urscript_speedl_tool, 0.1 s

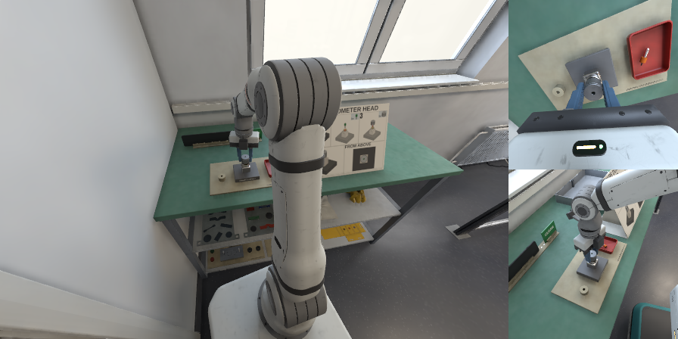R -38 461 562, 0 100 -1, 100 0 -6, 33. Camera 560, 0 68 73, 100 0 0

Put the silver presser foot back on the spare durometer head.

speedl(in_tool([0.000, 0.000, 0.000, 0.03, -0.03, 2.01]), a=5)
rq_move(255)
